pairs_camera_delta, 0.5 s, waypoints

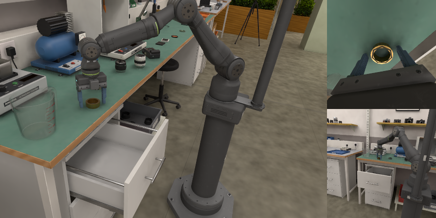R -293 -28 1013, -9 86 49, 85 -19 49, 83. Camera 1424, 9 -86 -50

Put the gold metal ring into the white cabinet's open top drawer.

position x=+0 y=+0 z=+0 rotation rx=+0.0 ry=+0.0 rz=+0.1 grip=-40
